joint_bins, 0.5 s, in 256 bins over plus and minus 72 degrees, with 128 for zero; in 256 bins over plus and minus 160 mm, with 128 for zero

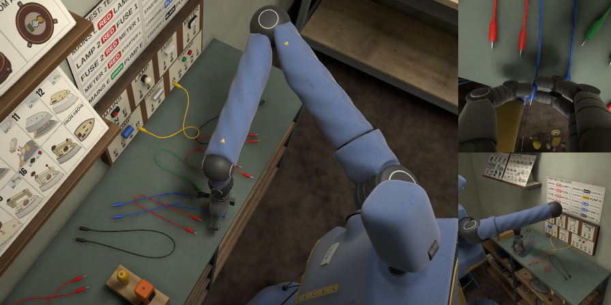R joints 105 38 -123 136 -65 -6 -96, 494 -173 28, -4 0 -100, 16 -99 -1, 3, tips 0 -14 157, 15 11 159, -15 11 161. Torso joints 683. Base. Camera 353 367 1489, 12 -47 -87, -92 -37 7

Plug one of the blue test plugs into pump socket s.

130 129 129 129 127 131 130 0 128 130 127 128 126 127 128 127 128 128 128 128 128
